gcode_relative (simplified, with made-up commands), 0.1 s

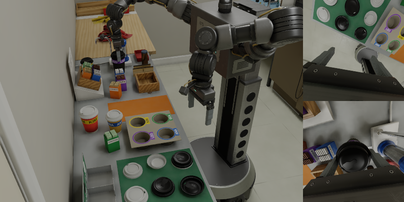R 463 -485 131, 0 0 -100, -22 -97 0, 92. L 434 415 282, 0 0 -100, 0 -100 0, 110. Base. Camera 940 1158 955, -32 -76 -57, -91 41 -3

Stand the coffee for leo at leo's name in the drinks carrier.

T1 G91 G1 X0.0 Y0.0 Z0.0 A0.0 B0.0 C0.0 S88.5
